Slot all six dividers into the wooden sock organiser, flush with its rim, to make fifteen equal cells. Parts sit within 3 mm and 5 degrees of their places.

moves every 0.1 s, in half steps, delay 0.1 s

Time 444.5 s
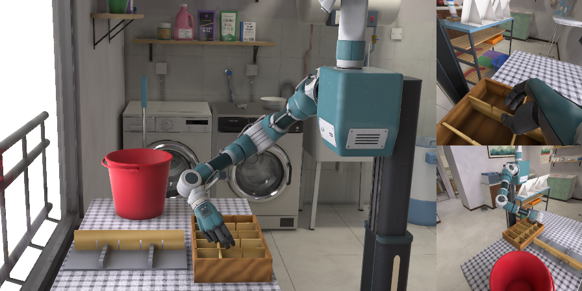C512 R513659654549587507518498402014t516534623i522563623m504562623r490538559l479537555e541591721

R414474534495504533500i499497500m500500501
R405492539495504539500i500500501m500500501
R404496542495504539500i500500501
R403496540495504539500t499499500i500501501m500500501
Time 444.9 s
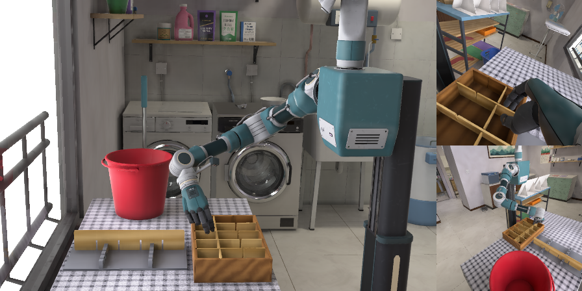C512 R495652660530595503516498401014t516532624i521561624m504562624r490538559l479537555e539586725

R403496538496504541500
R403498538498504540500
R405498539498502540500e488496493
R405500539498502540500e484498490
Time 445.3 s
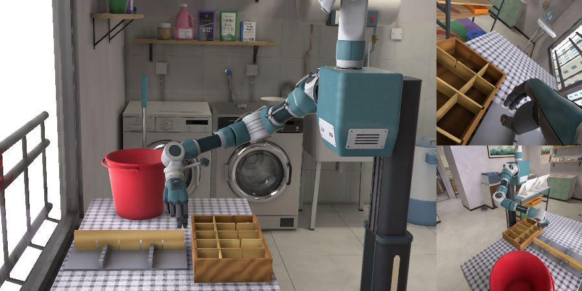C512 R474652668502600499514499401016t515531624i521561625m504562625r490538559l479537555e538585725

R403498540498504540500
R405500537498504540500
R405500537498504540500
R405502537498504540500
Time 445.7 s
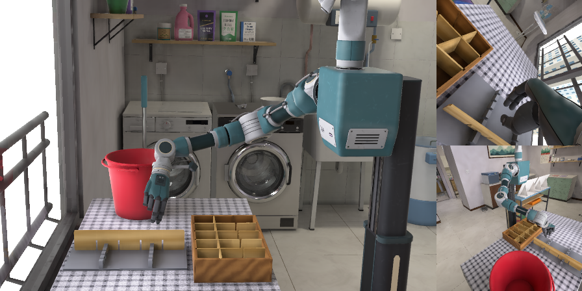C512 R452652676475597497511500401016t515531624i521562625m504562625r490538559l479537555e535585722

R409508536497504539500
R438526523500502527500
R471538509500502515500
R494528500
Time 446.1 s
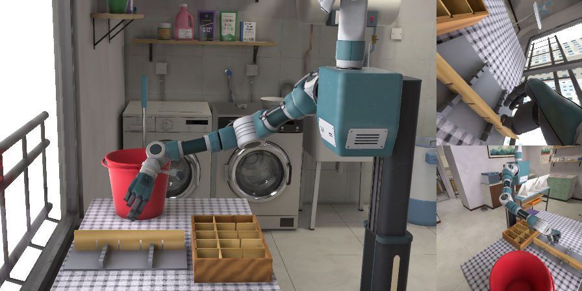C512 R433654683452588495509500400016t515531624i521562625m504562625r490538559l479537555e529589714

R504510499
hold
hold
hold
